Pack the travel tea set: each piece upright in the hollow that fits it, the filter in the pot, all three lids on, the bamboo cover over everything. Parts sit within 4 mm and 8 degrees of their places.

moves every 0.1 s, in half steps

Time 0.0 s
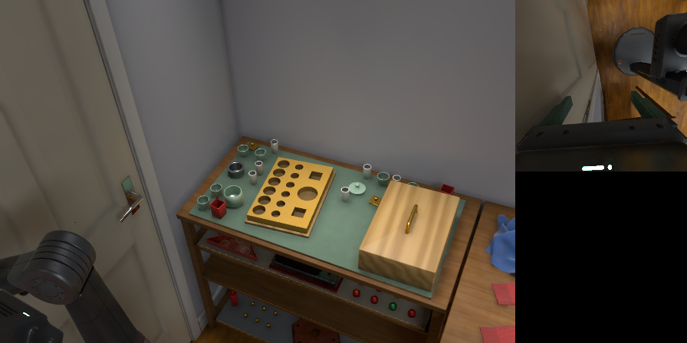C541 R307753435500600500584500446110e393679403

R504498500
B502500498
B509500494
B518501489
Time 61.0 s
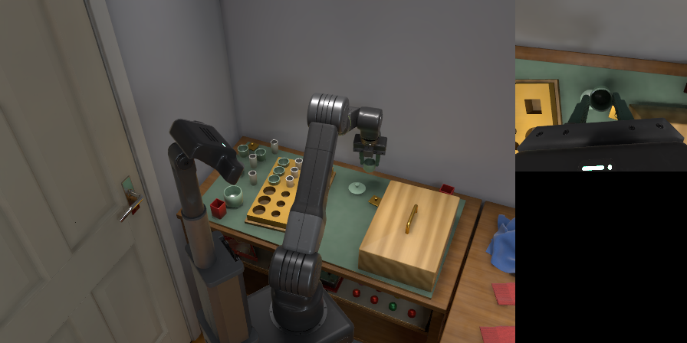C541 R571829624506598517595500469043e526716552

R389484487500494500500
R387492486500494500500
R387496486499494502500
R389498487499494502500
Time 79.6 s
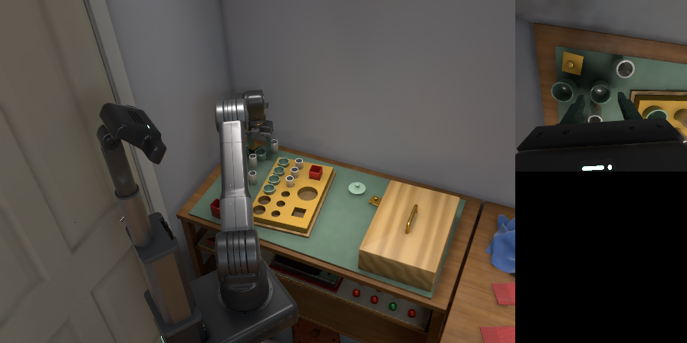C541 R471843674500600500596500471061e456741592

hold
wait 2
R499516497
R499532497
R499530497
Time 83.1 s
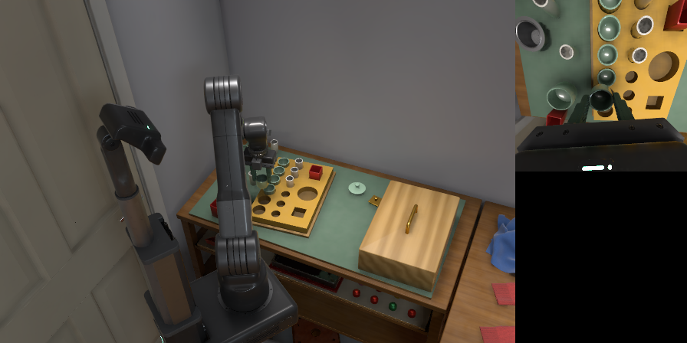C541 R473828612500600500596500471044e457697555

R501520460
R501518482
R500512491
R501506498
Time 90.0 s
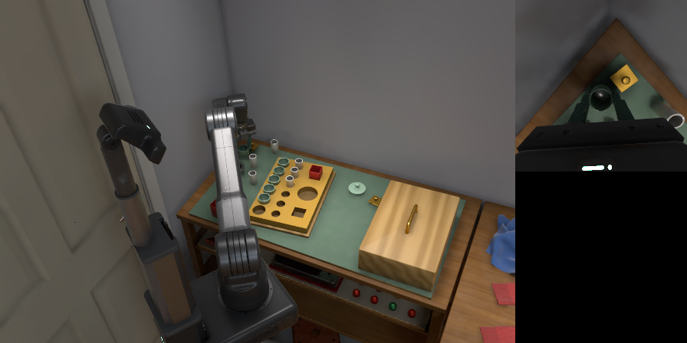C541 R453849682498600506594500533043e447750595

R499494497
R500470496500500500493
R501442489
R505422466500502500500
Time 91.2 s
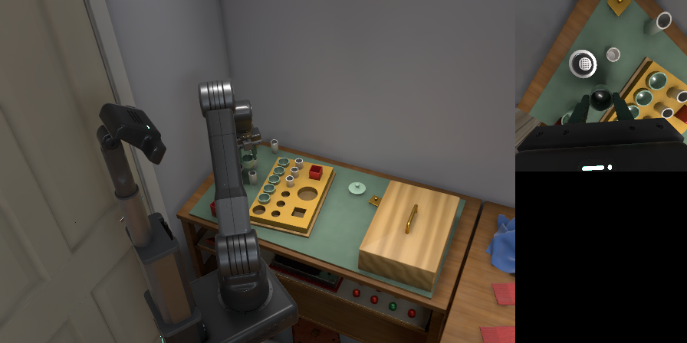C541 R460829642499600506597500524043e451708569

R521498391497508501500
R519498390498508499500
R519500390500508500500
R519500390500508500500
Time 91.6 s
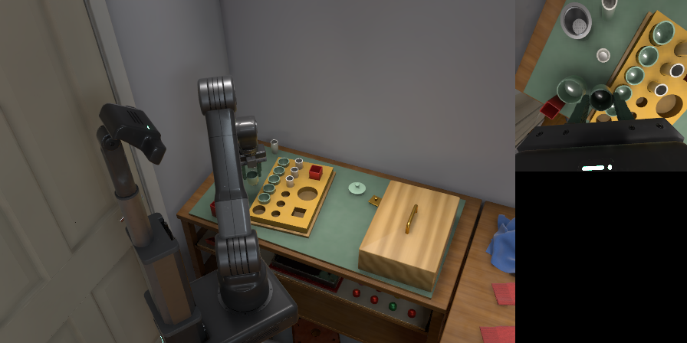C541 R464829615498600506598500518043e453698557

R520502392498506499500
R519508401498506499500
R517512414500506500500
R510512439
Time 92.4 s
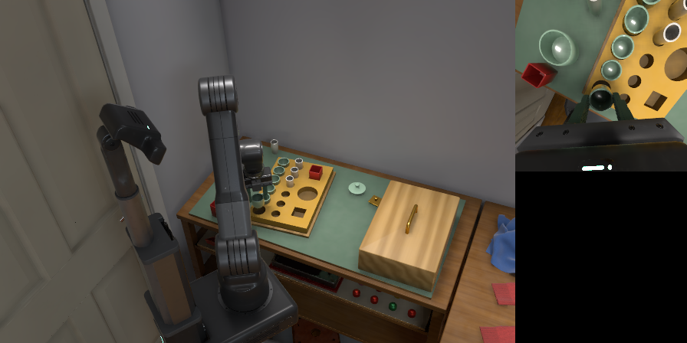C541 R468833592499600506599500513043e455692548

hold
R501500498
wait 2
R501498498
R501508498
R501526498
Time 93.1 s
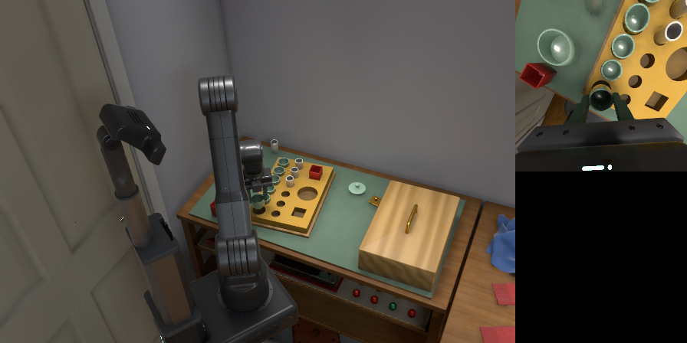C541 R468835592499600506599500513043e455693549

R500532500
R500526500
R501524498
R500528496
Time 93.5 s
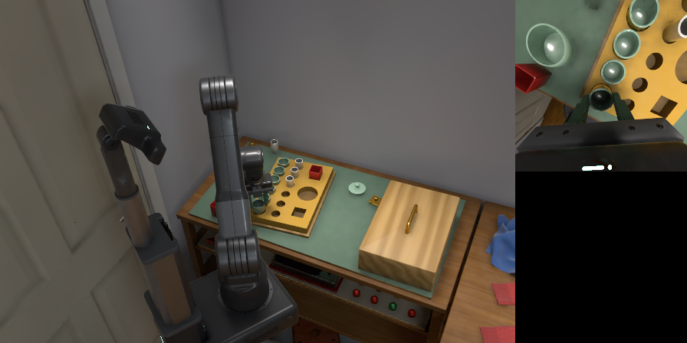C541 R468840592499600506599500513043e454697555

R501526498
R501518498
R501508498
R499502497
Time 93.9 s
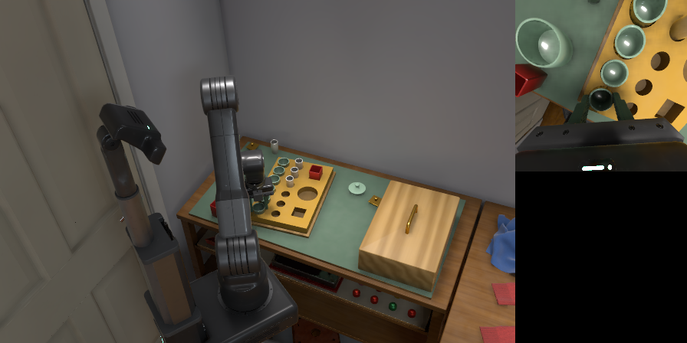C541 R468845592499600506599500512043e454699559

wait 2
R501500498
hold
R501500498500500500514
R501500498500500500512
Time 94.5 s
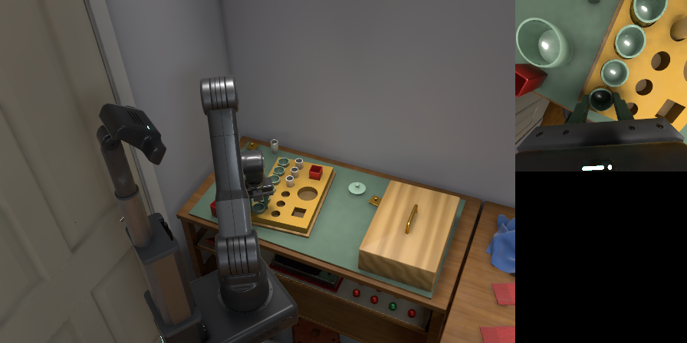C541 R468845592499600506599500512043e454699559

hold
hold
hold
hold
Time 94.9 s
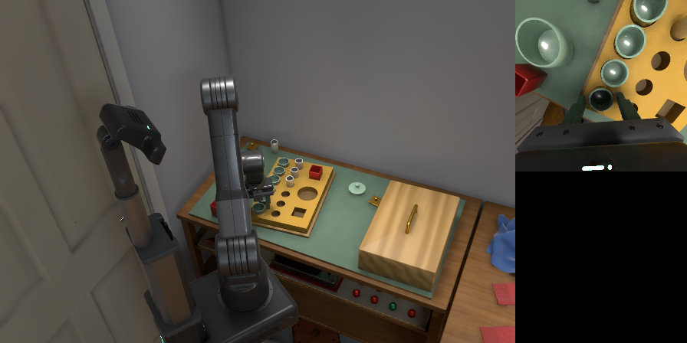C541 R468845592499600506599500512057e454699559

R500494500
R499476502
R499456511
R495454538497504501500
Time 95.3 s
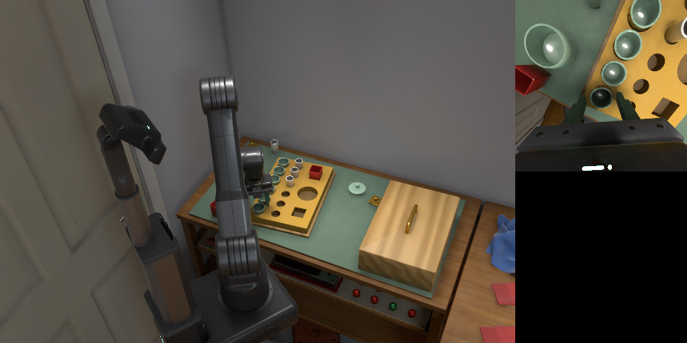C541 R468841593499600506599500513055e454697555

R492466569497510501500
R489484592496514500500
R488494603496514500500
R488500607496514500500
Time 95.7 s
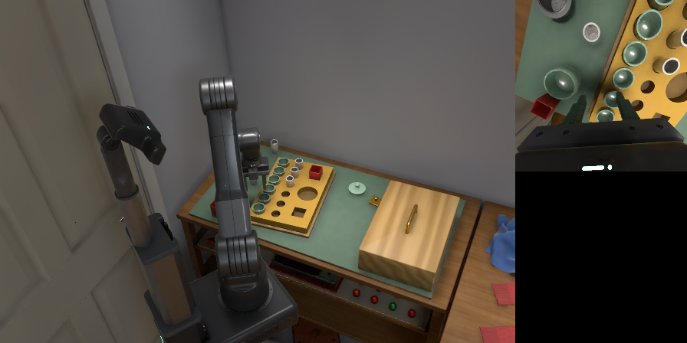C541 R466835612499600503600500504055e453700560

R487500604498514499500
R487502595498512499500
R490504581498512499500
R495508556
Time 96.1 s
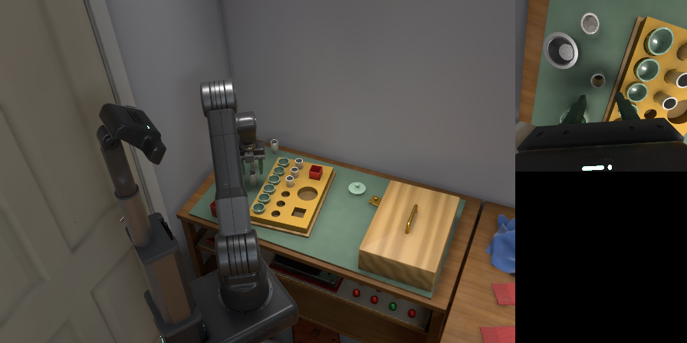C541 R464836633500600500600500494055e452710571

R496510532500504500500
R498508512
R500506504
hold
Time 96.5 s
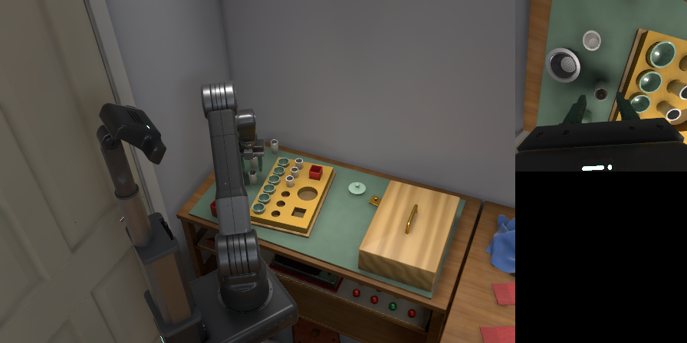C541 R463838638500600500600500492055e452713574

hold
R499500497
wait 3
R501518498500500500491
R499536497
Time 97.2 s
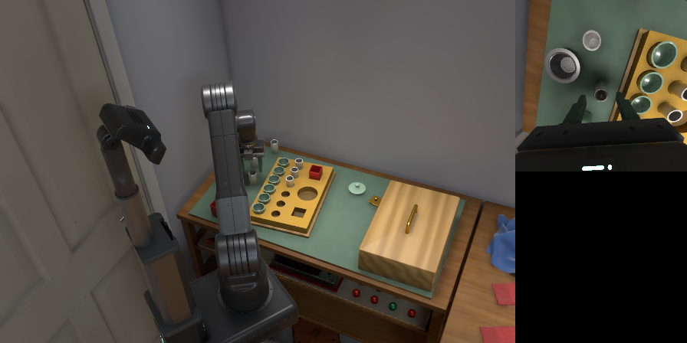C541 R463840638500600500600500492055e452714575

R499536497
R501522498
hold
hold
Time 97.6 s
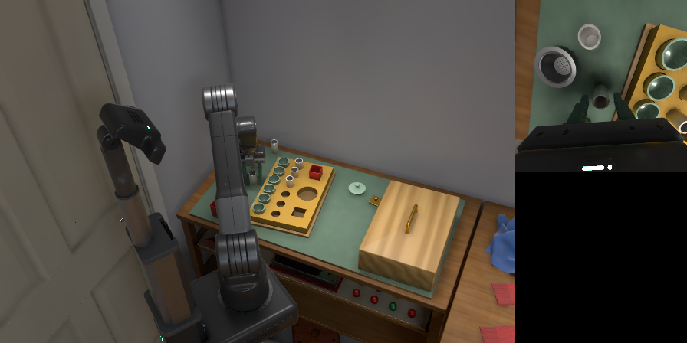C541 R463846638500600500600500492046e451717578

R498498499
hold
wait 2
R501498498500500500476
hold
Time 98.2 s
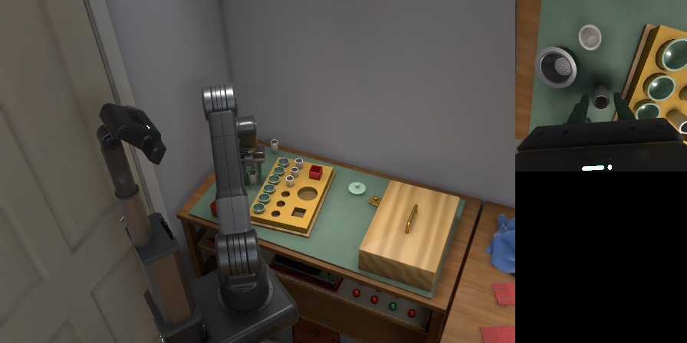C541 R463846638500600500600500492046e451717578

hold
hold
hold
hold
hold
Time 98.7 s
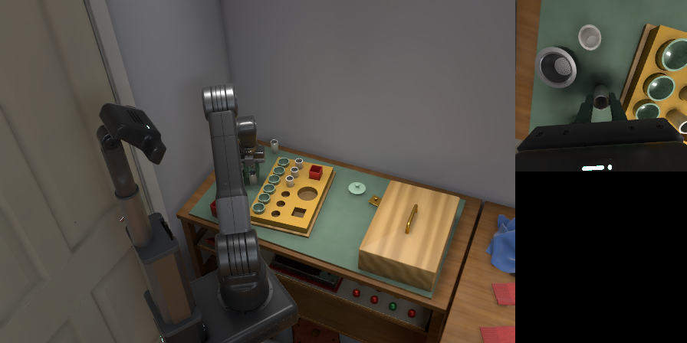C541 R463846638500600500600500492029e451718578

R499498497502500501492
R499482497
R502454496500500500500
R509428491
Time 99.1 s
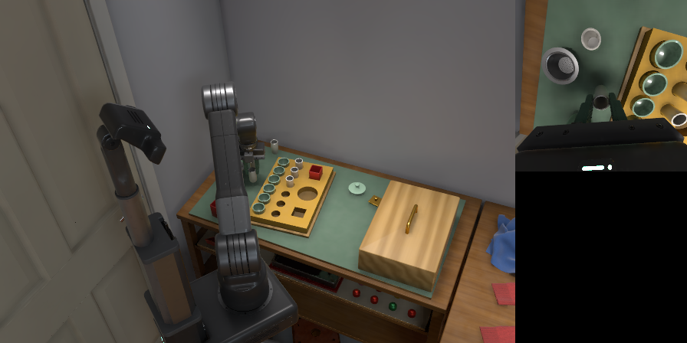C541 R463840638500600500600500492029e452715575

R520412479
R539418462
R560438444
R573464433
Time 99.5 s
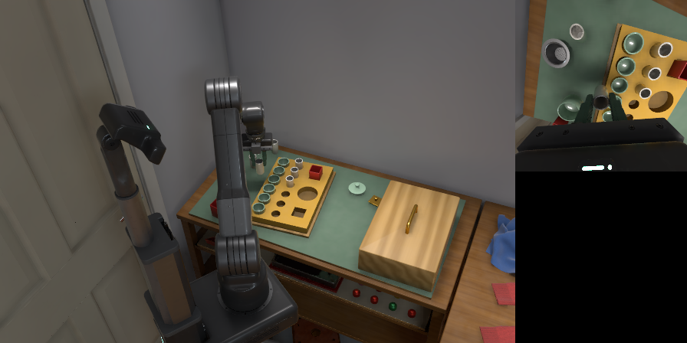C541 R473824628500600501600500492029e456703564

R580484427
R578496428
R570502433
R555502448
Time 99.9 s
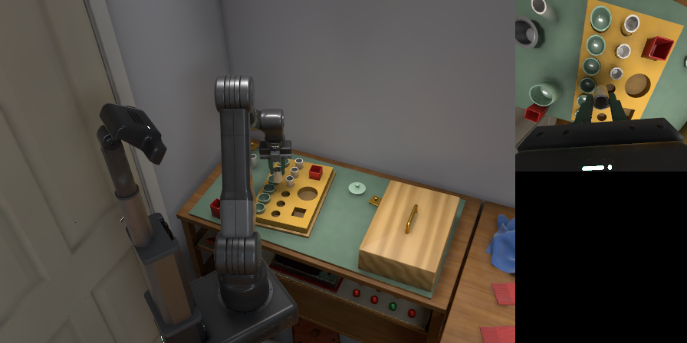C541 R489824614500600500600500492029e465697556

R536504467
R519504481
R508504489
R505502491
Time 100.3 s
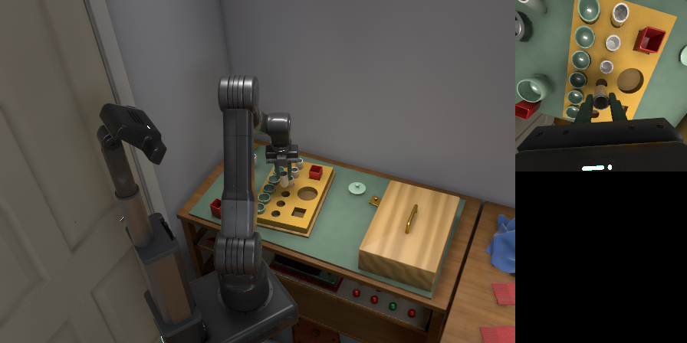C541 R493825610500600500600500492029e467696554

hold
R501498498
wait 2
R498518499
R500536500
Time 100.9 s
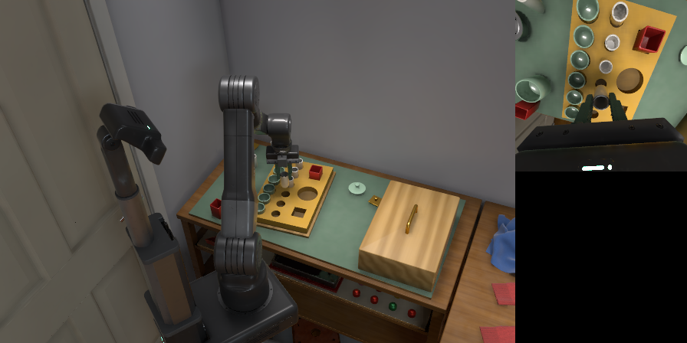C541 R493826610500600500600500492029e468697555

R500544500
R501542498
R499534497
R499524497
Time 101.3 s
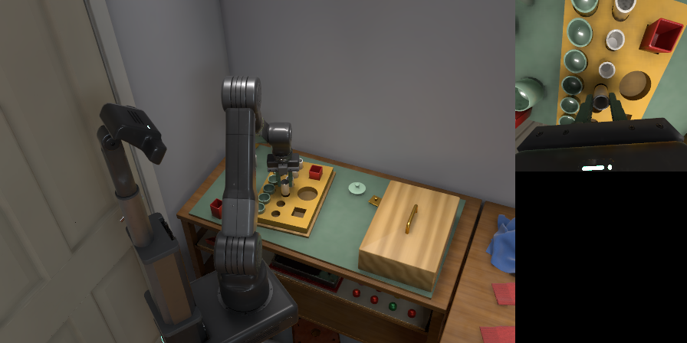C541 R493836610500600500600500492029e469702561

R499524497
R501528498
R501522498
R499512497
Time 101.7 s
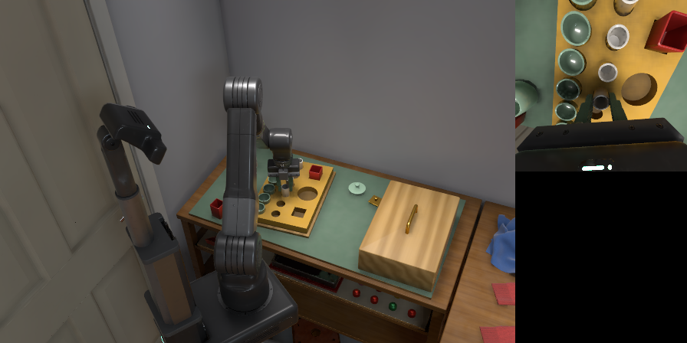C541 R493841610500600500600500492029e469705565

R499504497
hold
hold
R499500497500500500517
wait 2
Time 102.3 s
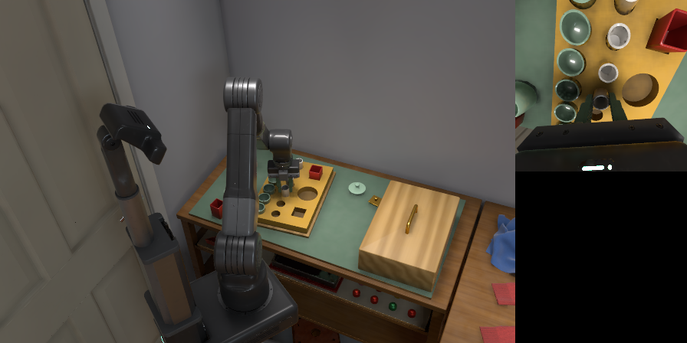C541 R493842610500600500600500492029e469705565

hold
hold
hold
R500484500
R499458502
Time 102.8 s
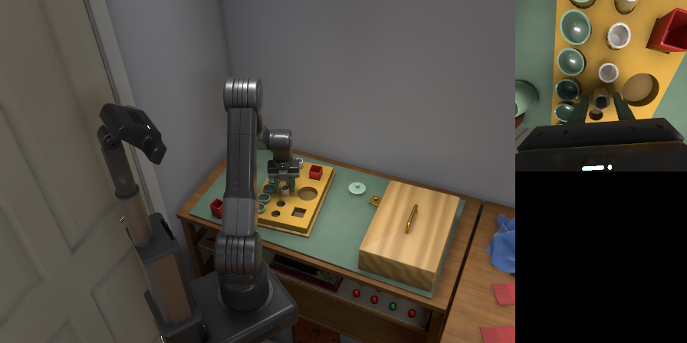C541 R493842610500600500600500492046e469705565

R490442515500502500500
R476440535500506500500
R463454560500508500500
R454472577500508500500
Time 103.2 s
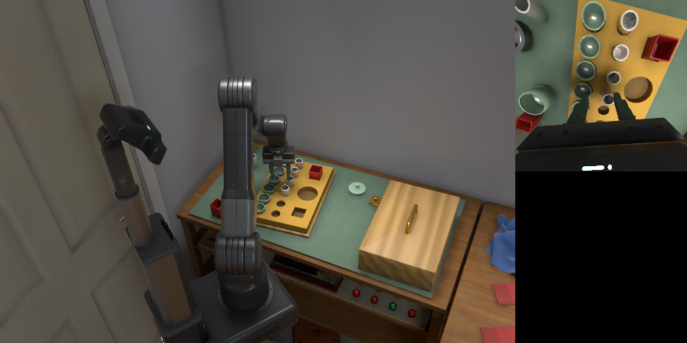C541 R490830616500600500599500489046e466701561

R449488586500510500500
R447496590500510500500
R447498590502510501500
R447498590502510501500
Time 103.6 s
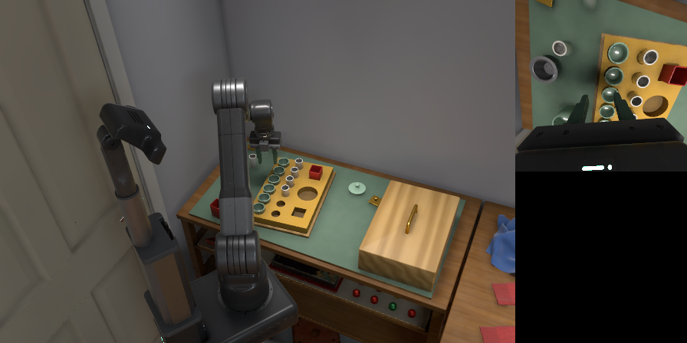C541 R477828638500600500598500481046e459709570

R447502590502510501500
R447508590502512501500
R454520577500510500500
R463536560500506500500
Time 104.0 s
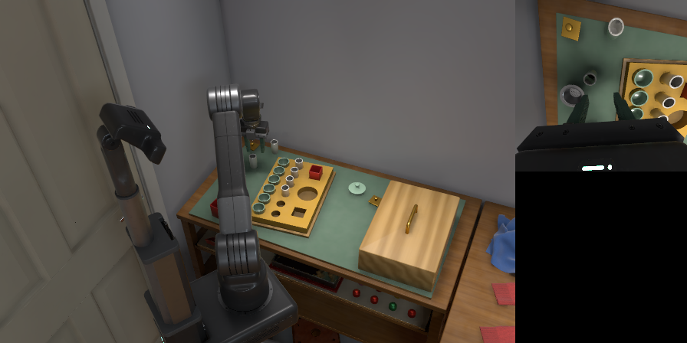C541 R468829655500600500597500474046e454721580

R477540538502504501500
R488530518
R497518505
R500512500
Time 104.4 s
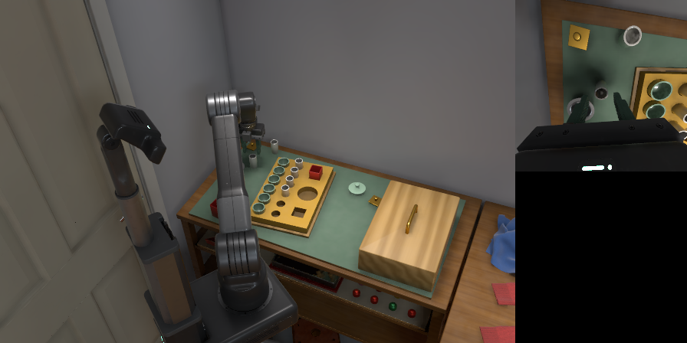C541 R463837663500600500596500472046e452728585

R501506498
hold
hold
hold
R499518497
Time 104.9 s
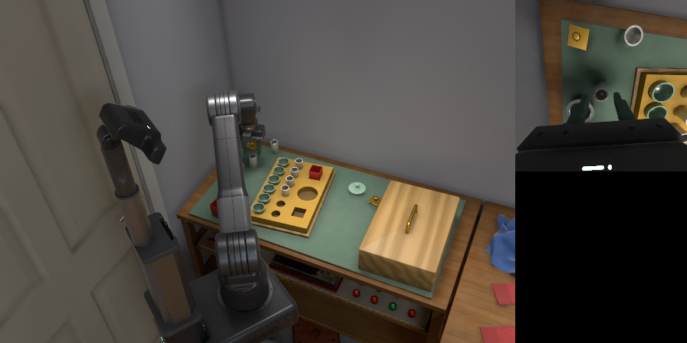C541 R463838663500600500596500472046e452729586

R499536497
R499536497
R499522497
R499510497
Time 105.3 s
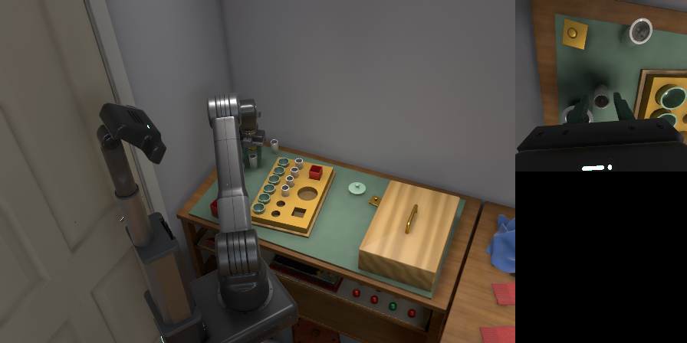C541 R463845663500600500596500472046e452733588

hold
hold
hold
R501498498500502500476
hold
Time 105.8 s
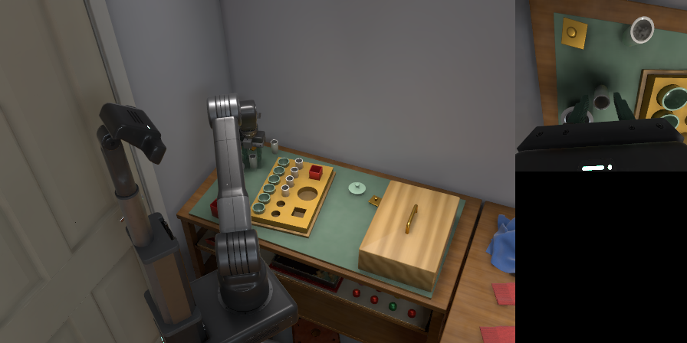C541 R463846663500600500596500472046e452733588

R501498498500500500500
R499498497
hold
hold
R499482497500500500492
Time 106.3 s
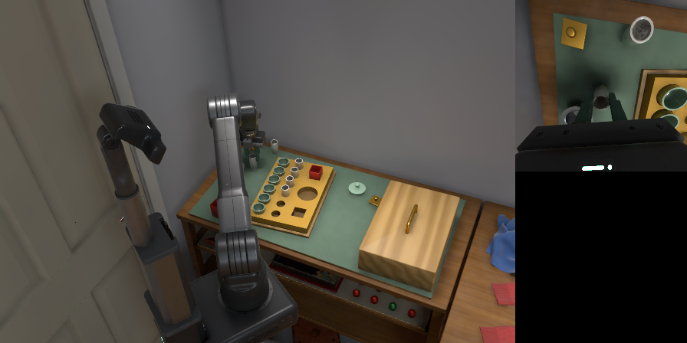C541 R463846663500600500596500471028e452733588

R500452496
R506426485
R516412463
R524420438
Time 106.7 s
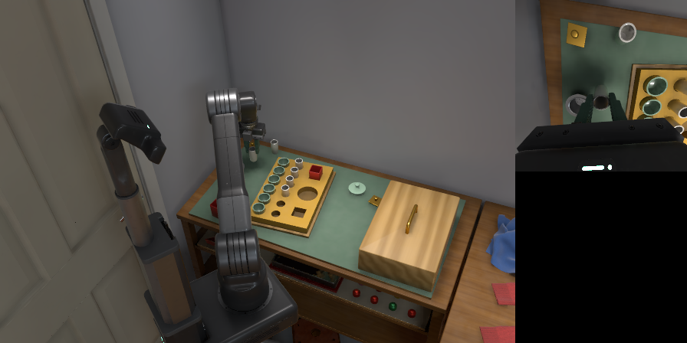C541 R465832659500600500596500471028e453723582

R531440414
R537464402
R541482395
R542492393
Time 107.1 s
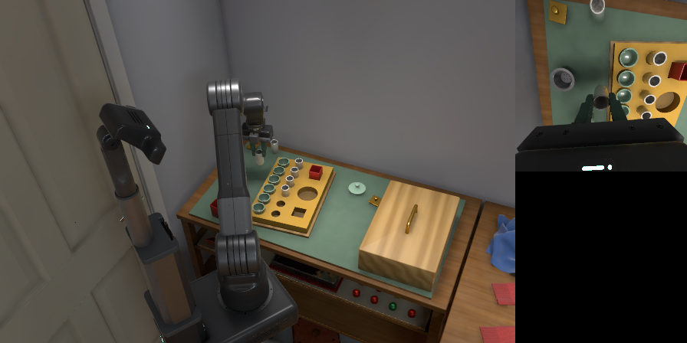C541 R471824642500600500596500471028e457707568

R542496393
R542498393
R540500392
R540500397
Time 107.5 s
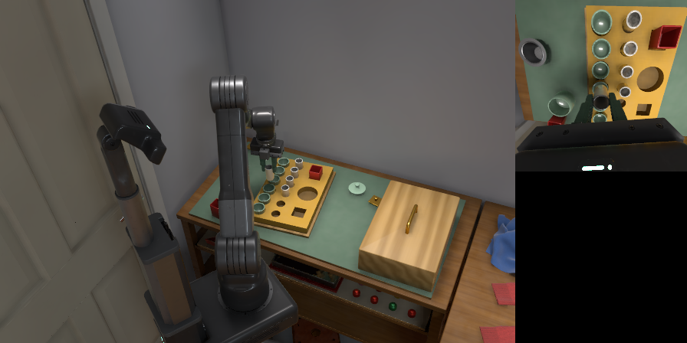C541 R481824616500600500596500471028e461697556

R538500405
R528502424
R519504449
R511504472
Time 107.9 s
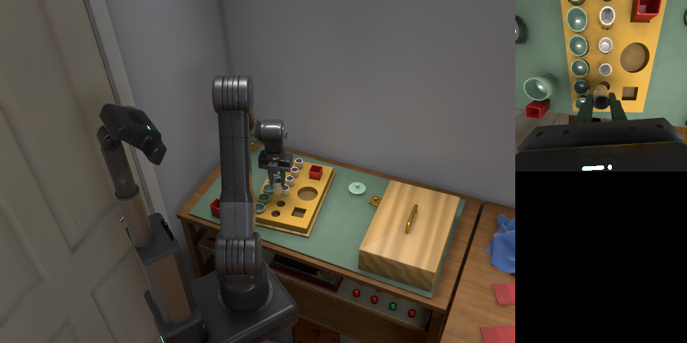C541 R487824600500600500596500471028e464692548

R506502485
R502502492
hold
hold
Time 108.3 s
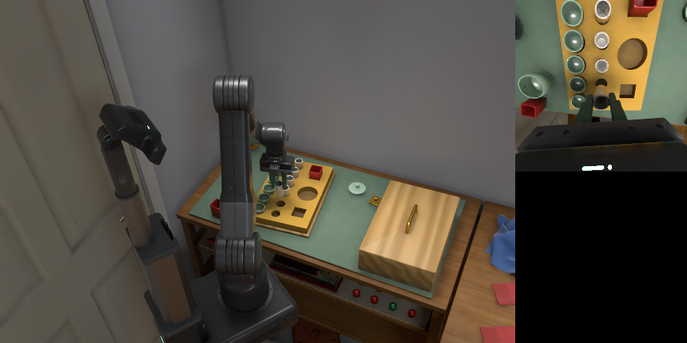C541 R488825598500600500596500471028e465692548

hold
R501516498
R501536498
R501546498
R501544498
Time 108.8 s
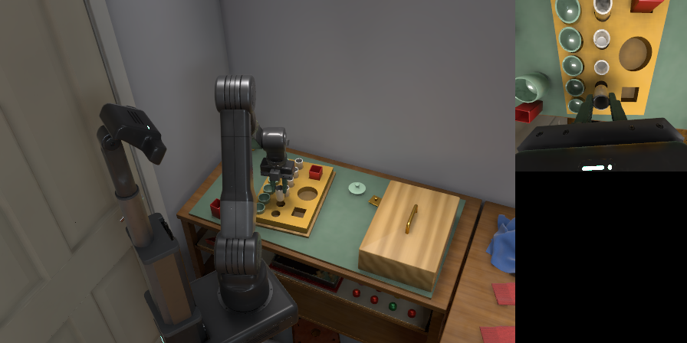C541 R488830598500600500596500471028e466695553

R501534498
R499524497
R499524497
R499526497
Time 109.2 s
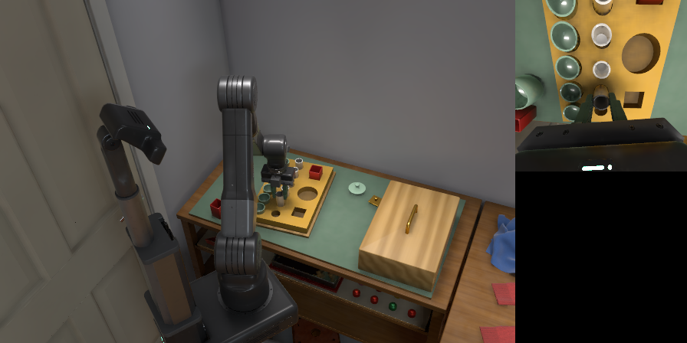C541 R488838598500600500596500471028e466699558

R501522498
R501514498
hold
hold
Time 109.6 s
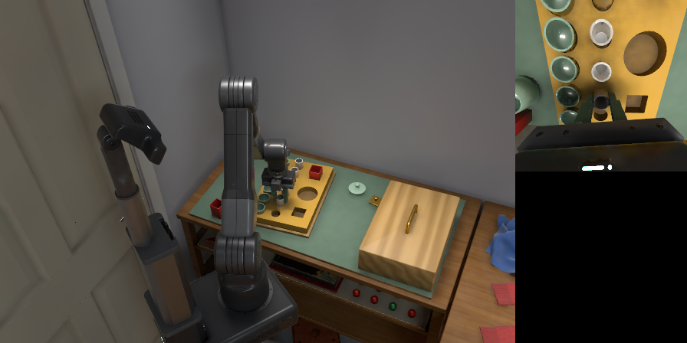C541 R488842598500600500596500471028e467701561

R499500497500500500518
hold
hold
hold
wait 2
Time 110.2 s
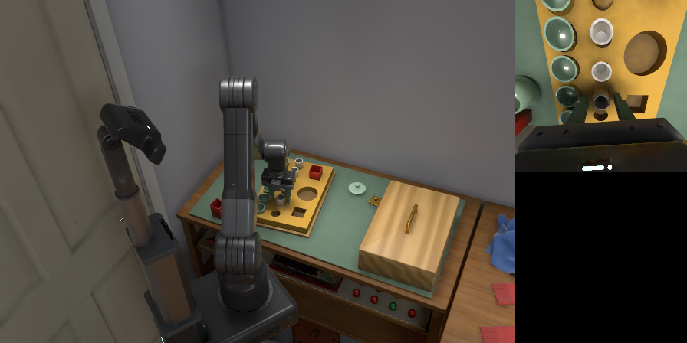C541 R488842598500600500596500471046e467701561

R500494500
R500472500
R499448506
R498438529503502499500
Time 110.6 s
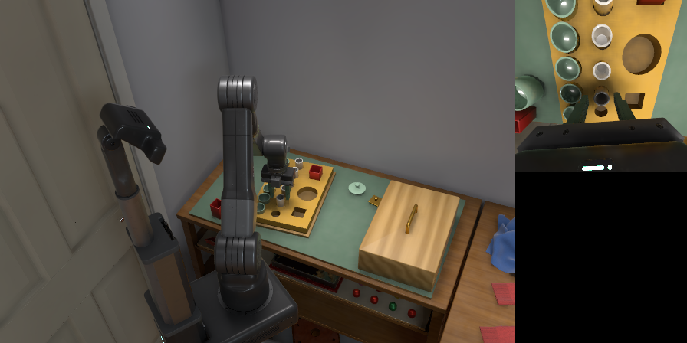C541 R488836599500600500596500471046e466698557

R497442555505504498500
R497462580505506498500
R497480598505508498500
R496494605505508498500
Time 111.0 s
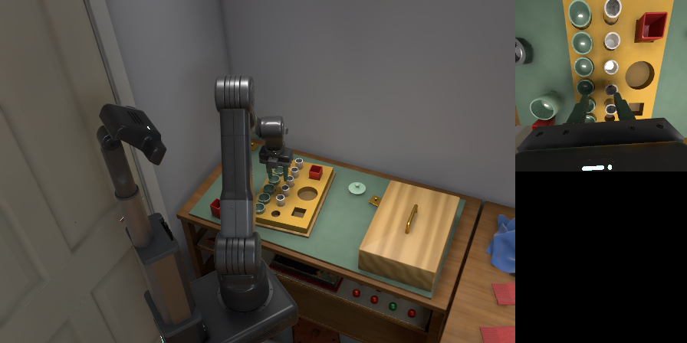C541 R487828615501600503594500467046e465699558

R496498605506508497500
R496498605506508497500
R495498606508506498500
R495498606508506498500
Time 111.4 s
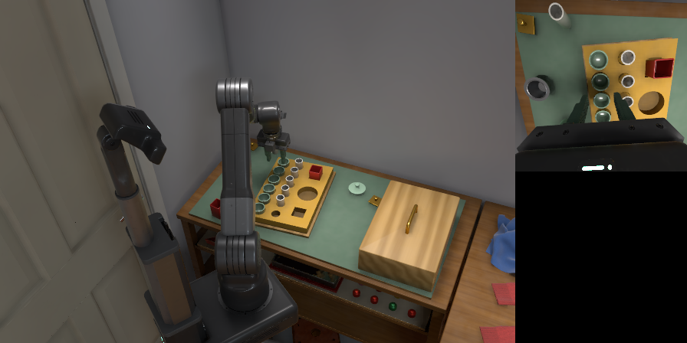C541 R487828636503600507593499462046e463708568

R496498605508508498500
R496498605508508498500
R496500605508508498500
R496504605508508498500
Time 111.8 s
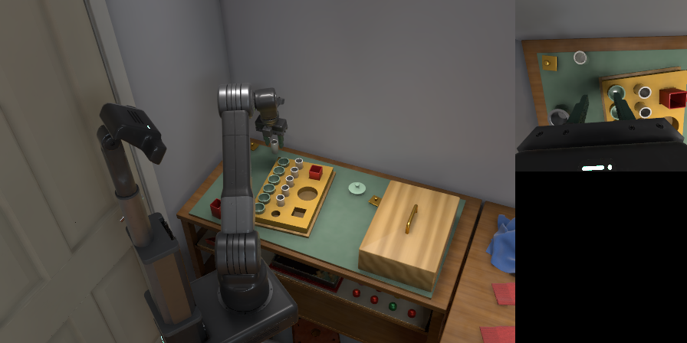C541 R486828662506599512590500456046e462720580

R496510600506506497500
R496526582505504498500
R497540560505504498500
R498538533
